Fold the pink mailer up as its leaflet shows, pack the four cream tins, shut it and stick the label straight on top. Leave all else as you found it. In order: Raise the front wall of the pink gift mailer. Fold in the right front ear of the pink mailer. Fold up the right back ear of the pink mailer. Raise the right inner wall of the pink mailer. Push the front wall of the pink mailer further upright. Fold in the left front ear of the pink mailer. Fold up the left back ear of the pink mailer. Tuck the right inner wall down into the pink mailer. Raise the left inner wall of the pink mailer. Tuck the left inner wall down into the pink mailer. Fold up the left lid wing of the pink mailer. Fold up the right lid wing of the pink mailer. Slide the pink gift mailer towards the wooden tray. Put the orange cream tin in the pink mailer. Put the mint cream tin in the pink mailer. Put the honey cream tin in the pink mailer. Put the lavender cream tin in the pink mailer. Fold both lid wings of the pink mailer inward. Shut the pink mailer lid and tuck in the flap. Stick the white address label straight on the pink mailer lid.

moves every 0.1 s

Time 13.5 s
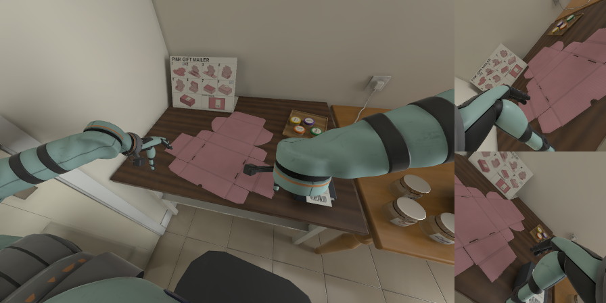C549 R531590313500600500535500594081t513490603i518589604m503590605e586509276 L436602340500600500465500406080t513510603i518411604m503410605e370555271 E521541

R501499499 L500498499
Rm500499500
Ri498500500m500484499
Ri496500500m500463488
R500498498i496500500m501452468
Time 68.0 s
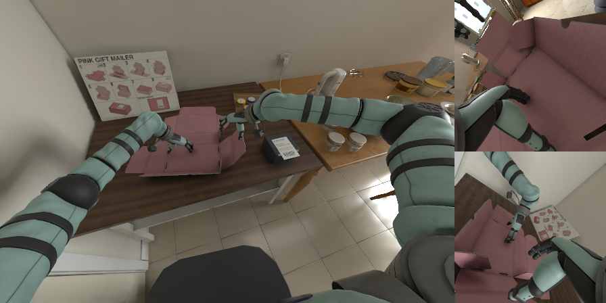C551 R506604360487599506413486548064t513501605i517577606m503578605e596550315 L449638364479597507405481476080t513511603i518411604m503410605e417583289 E489543

R486500484494516503500t500512500i500489500m500488500
R486501484494516504500t500512500i500490500m500488500
R486502483494516504500t500502500i500497500m500496500
R486502482495516504500t501512498i500494499m500497499
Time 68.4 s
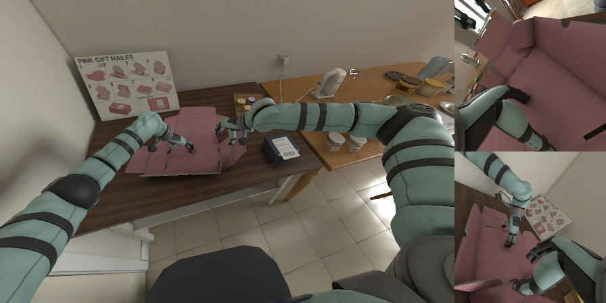C551 R500604352483599501428487568043t513511605i517567606m503567605e594551316 L449638364479597507405481476080t513511603i518411604m503410604e417583289 E489543

R485502482496516504500t500501500i500497500m500498500
R484504482497516505500t500504500i500496500m500496500
R485506481499515505500t500509499i500493499m500496500 Lm503489500
R485509480500515505500t502527492i500482495m500491497e486521503
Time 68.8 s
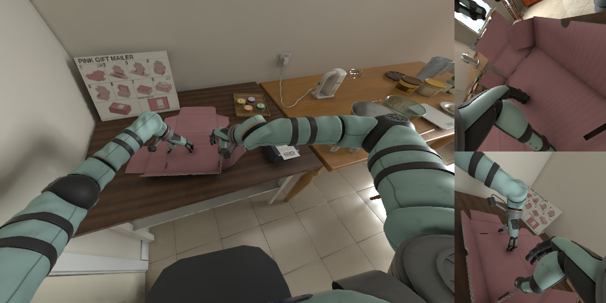C551 R493606343477597504447484583030t513519604i517561605m503563605e590558317 L450638364479597507405481476080t513511603i518411604m503410605e417583289 E489543

R484513479501515506500t500504500i500497500m500498500
R483516478502515506500t499492501i500505501m500501501
R483517477503515505500 Lm502489500
R482519476504515505500
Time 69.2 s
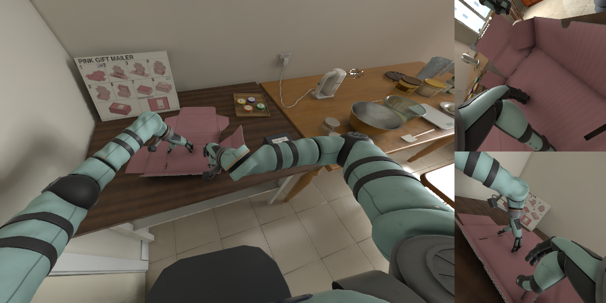C551 R485613333470595514469477592031t512518604i517561605m503562605e581573317 L450638364479597507405481476080t513511603i518411604m504410606e417583289 E489543

R482521475505514505500
R482522475506514504500e466546484
R486517481505511503500e472535485
R493508492 Lm502489498
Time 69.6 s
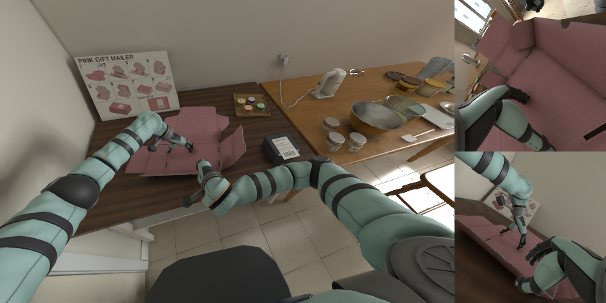C551 R478621324468591526487469594034t512516604i517562605m503563605e568591311 L450638364479597508405481476080t513511603i518411604m503410606e417583290 E489543

R499501499501501500500
hold
Lm502490499
R501506506499502500500t501505500i500496500m500495500 Lm502490499
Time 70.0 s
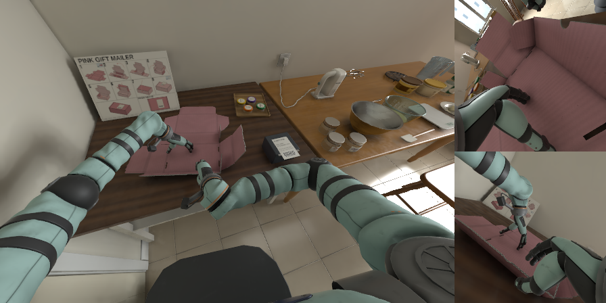C551 R478621324469591527488468594034t512516604i517562605m503563605e567592310 L450638364479597507405481476080t513511603i518411604m503410605e417583289 E489543

R500517513499504500500
R499521518498505500500i500495500m500495500 Lm502491499
R499517519497504500500t500504500i500495500m500495500e497497502
R500511519495502500500i500496500m500495500e498492506
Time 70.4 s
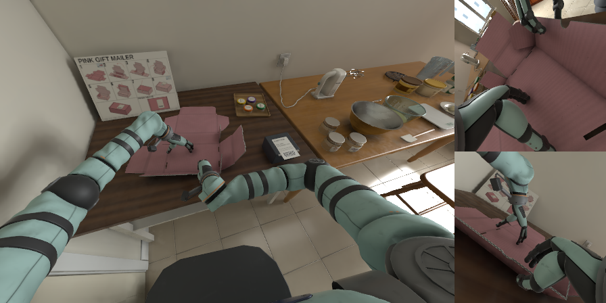C551 R478629332471592525494472596022t513521604i517556605m503556605e566593310 L450638364479597507405481476080t513511603i518411604m503410605e417583289 E489543

R500505518492501499500t500503500i500495500m500495500e500488508
R500501518489500499500t500503500i500495500m500494500
R500501517486500499500t500499500i500495500m500494500
R499500516486500499500i500495500m500494500
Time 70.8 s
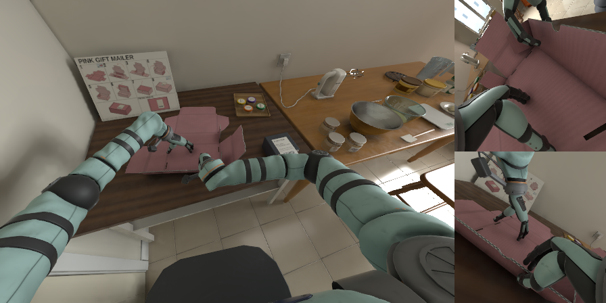C551 R477631338472596509494489599016t513522604i517551605m503549606e566587314 L450639364479597507405481476080t513511603i518411604m503410605e417583289 E489543

R499500514488500500500i500495500m500494500
R500500511490500500500i500495500m500494500
R500501508492500500500t500501500i500495500m500495500
R500501506495500500500i500495500 L498509497m503491500
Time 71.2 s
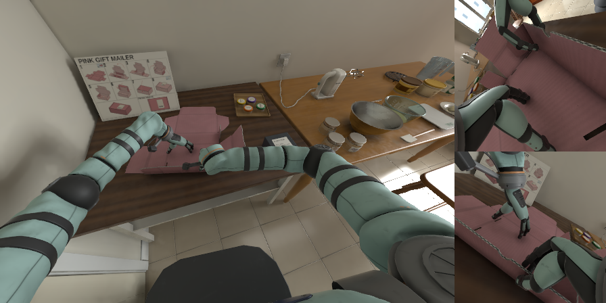C551 R477631342472596495494503600012t513519605i517545606m503543606e565584316 L450638364479597507405481476080t513511603i518411604m503410605e417583289 E489543

Rt500507499i500497499m500498499 L497500497497499505500
Rt501519495i500491495m501496496 L497488498497498505500
Rt503531489i499485491m501492495 L497473498498498504500m503495500
Rt504533484i499482489m501490494 L497470497m499505501
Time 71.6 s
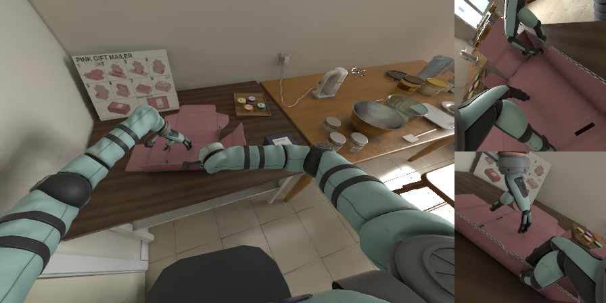C552 R477631341472596494494504600000t513529603i517539603m504541604e566583314 L448631362475597505406477474080t513511603i518411604m506401605e414580287 E489543

Ri498485490 L498483496m498508501
Rt504529485i498483490m500488493 Lm497508500
Rm501487493 L500499499
Rt505529485
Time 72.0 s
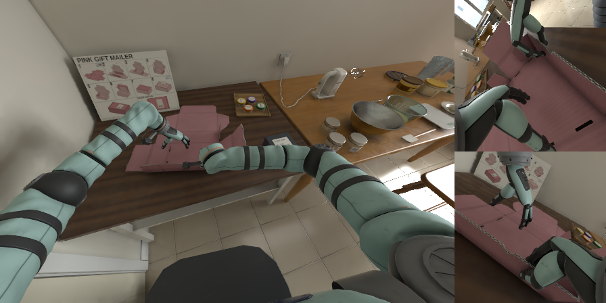C552 R477631341472596495494504600000t513529603i517538603m504540604e566583314 L447629362474597504406476474080t513511603i518411604m503410605e412579288 E489543

hold
hold
R501498497
L500500498
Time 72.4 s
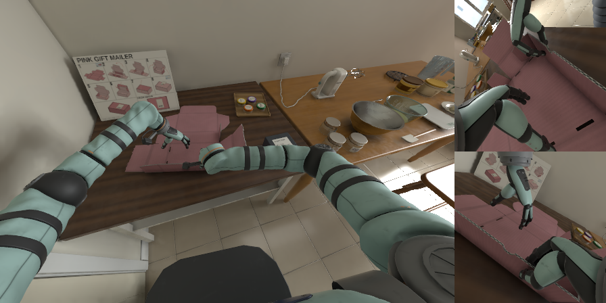C552 R477631341472596495494504600000t513529603i517538603m504540604e566583314 L448629362474597504406476474080t513511603i518411604m503410605e413579288 E489543

hold
hold
hold
R503499494 L506500494500498500500
R506499489e505500500 L511502490500497500500
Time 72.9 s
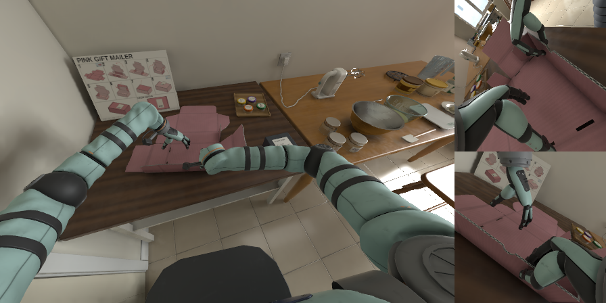C552 R478631340472596495494504600000t513529603i517538603m504540604e567583314 L448629361474597504407476473080t513511603i518411604m503410605e412579287 E489543

R508499487 L513503488500497500500
R508499488 L513503488500496500500
R509499490500499500500 L513503488499496500500
R510499492500498500500 L513503488499497500500
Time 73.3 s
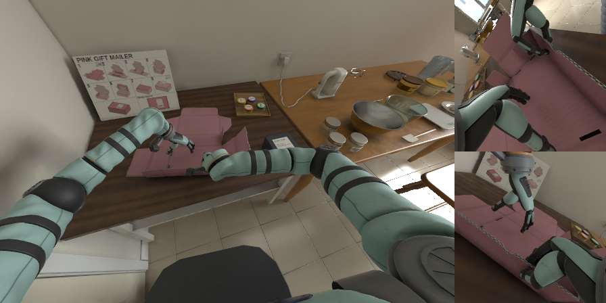C552 R482631335472596495493503600000t513529603i517538603m504540604e570584313 L454631356474596502408476468080t513511603i518411604m503410605e411582285 E489543

R510499493499497500500 L513503488500497500500
R511499493499496500500 L511503489500497500500
R511499494500494500500 L507501493
R511499496500494499500 L503499497500499500500
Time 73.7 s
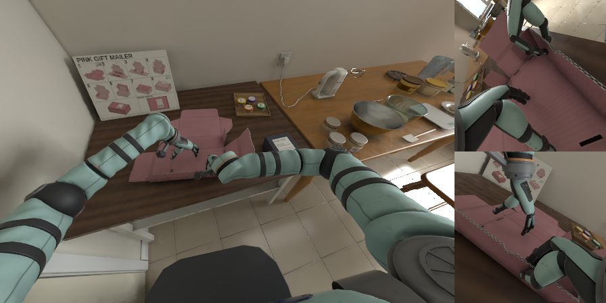C552 R486631332473596493486503599000t513529603i517538603m504539604e576583312 L458633352473596501410475465080t513511603i518411604m503410605e410584284 E489543

R508499498
R503499499499499500500
hold
hold
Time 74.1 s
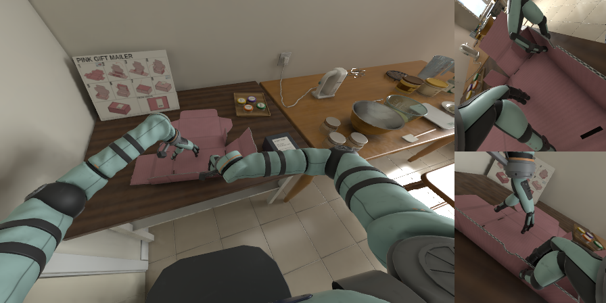C552 R488631332474596492483504599000t513529603i517538603m504539604e578582312 L459633352473596501410475464080t513511603i518411604m503410605e410584284 E489543

hold
hold
B499496503
B497485510
Rt504530484i498484491m501488492 B494470519
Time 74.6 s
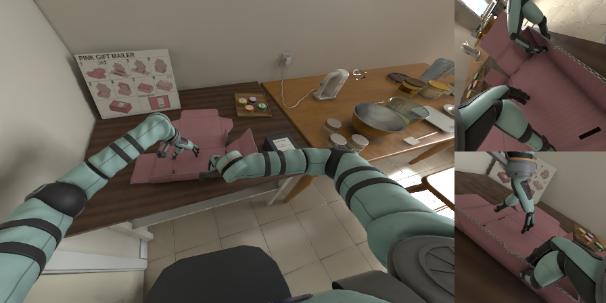C552 R489631332474596492483504599000t513529603i517538603m504539604e580582311 L460633352474597501410476464080t513511603i518411604m503410605e412584285 E489543

B492457528
B491449533
B491446535
B491450533
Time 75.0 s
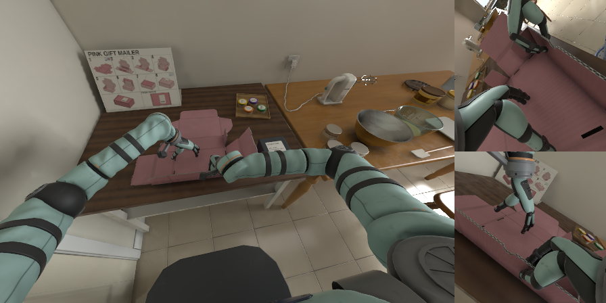C552 R488631332473596492483504599000t513529603i517538603m503539604e576582312 L458632352473596501410475464080t513511603i518411604m503410605e407584286 E489543

B492459527
L496500500500500499500 B495471519
L496499499 B498486509
hold
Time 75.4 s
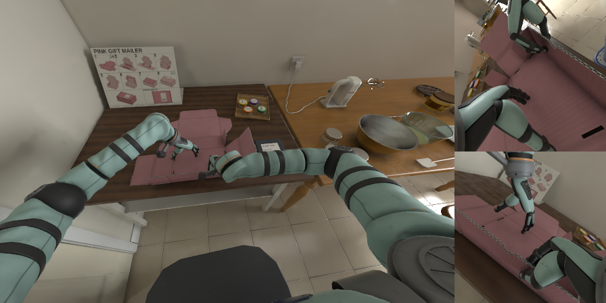C552 R487631332473596491483504599000t513529603i517538603m503539604e576582312 L457633352473596500410475464080t513511603i518411604m503410605e408584284 E489543

hold
hold
hold
hold
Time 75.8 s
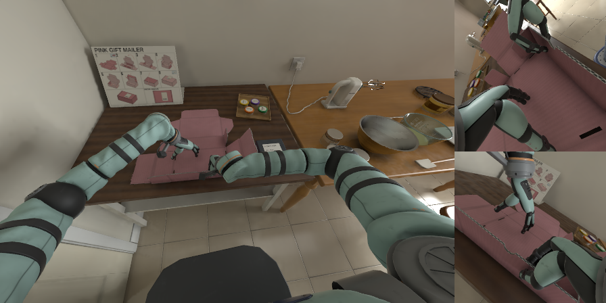C552 R488631332473596492483504599000t513529603i517538603m503539604e579582312 L459633352474597501410476464080t513511603i518411604m503410605e410584284 E489543

hold
hold
hold
Rt505532483i498483489m501487492 L500509501500501500500
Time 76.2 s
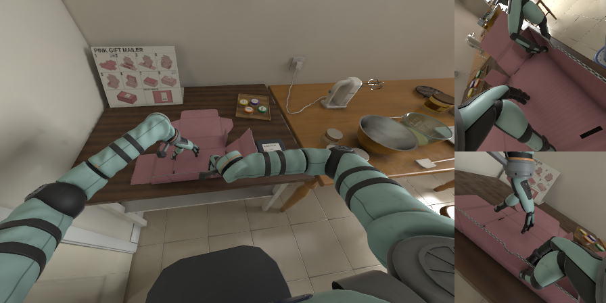C552 R488631332473596492483504599000t513529603i517538603m503539604e579582312 L459633352474596501410476464080t513511603i518411604m503410605e410584284 E489543

Rt505533481i498482488m501487491 L502519503500502500500
L502518502501503500500
Rm501487491 L501512501501502500500
L499511500m500497501
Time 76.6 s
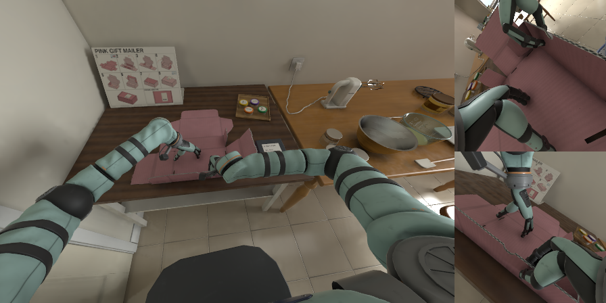C551 R488631333474596492484504599000t513529603i517538603m504539604e578582313 L460638355476597503408478467080t513511603i517412604m503414605e413586285 E489543

Li500499500m500496501
R500497502500501500500 Lm500495501
R500497503500502500500 L498510499m500494501
R501497503500502500500 Li500499500m500493501
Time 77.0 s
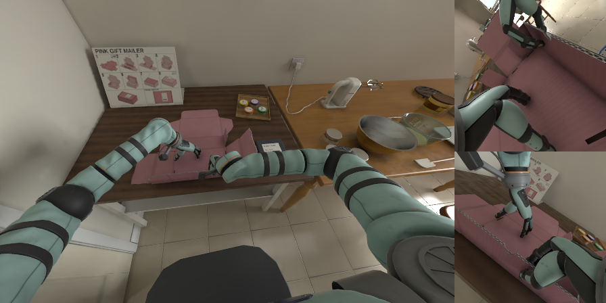C551 R488631333473596493485503599000t513529603i517538603m504539604e578583313 L460638355478597504408480467080t513511603i518412604m504414605e413587285 E489543

R501497503500502500500 Li500498499m500492500
R501500502 Lm500491501
R501503501
R501508501 L499510499i500501500m499490500
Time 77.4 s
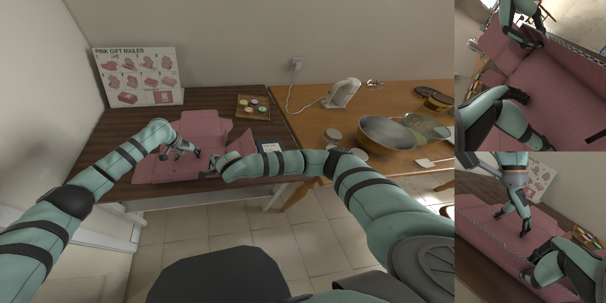C551 R488632334473596493487503599000t513529603i517538603m504539604e578583313 L459638355477597504408480467080t513511603i518411604m504414605e413587285 E489543

R501513501 L499509499i500500501m499489500
R501514501i498482488m501490494 L498503500
L497494500m501488500
L497483500m501489499
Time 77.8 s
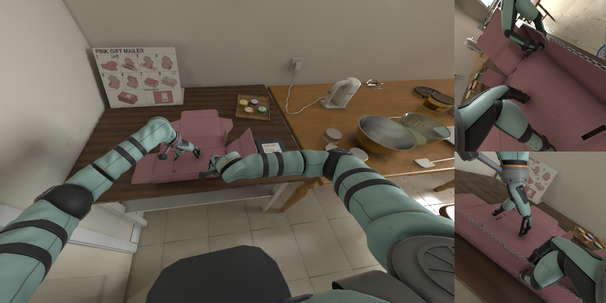C551 R488633335473596493486503599000t513527603i517535602m504537602e578584313 L459636355475597503408478467080t513511603i518411604m503404605e413586285 E489543

L496472499m501499499
L493467495499498499500m500506500
L490466491500496496500m500508500
L487468487501493492500
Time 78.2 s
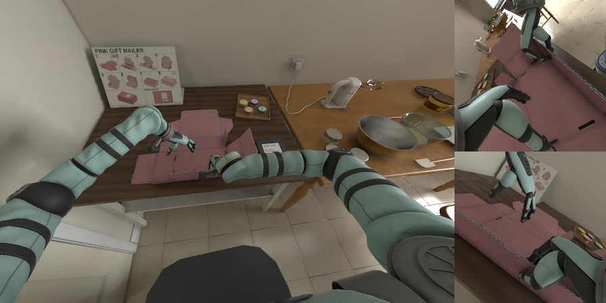C551 R488633334473596493486503599000t513527603i517535602m504537602e578584313 L455623351479598502409481463080t513511603i518411604m503409605e406581284 E489543

L485470484501490490500
L483477481501488489500
L484485481502488489500
L491494485503489490500
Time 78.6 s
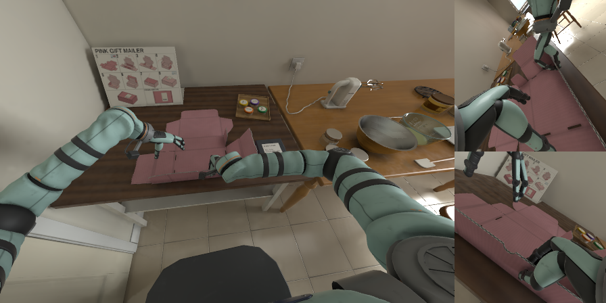C551 R488633334473596493486503599000t513527603i517535602m504537602e578584313 L449614343494600503415497447080t513511603i518411604m503410605e393581274 E489543

L497500489503489491500
L498502491503489492500
L497501491503489492500
L495499489504488492500
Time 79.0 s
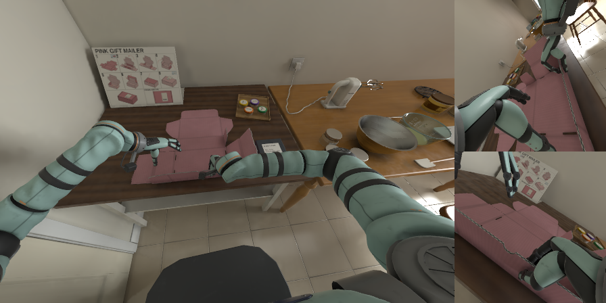C551 R488633334473596493486503599000t513527603i517535601m504537602e578584313 L448615339506599509426510433080t513511603i518411604m503410605e388586264 E489543

L492498488505487493500
L489498488505487494500
L486497488505487494500
L483496487505487494500
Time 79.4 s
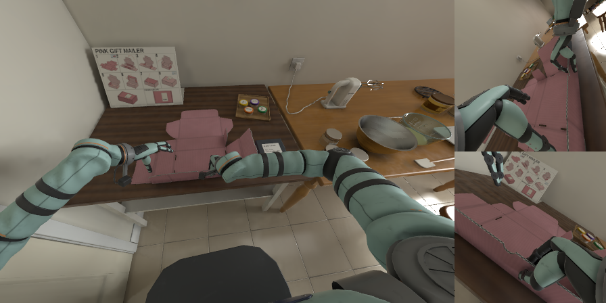C551 R488633334473596493486503599000t513527603i517535601m504537602e578584313 L442613334513597519443523421080t513511603i518411604m503410605e383590251 E489543

L482496487505487495500
L489497492503492498500
L497499498
L500500501
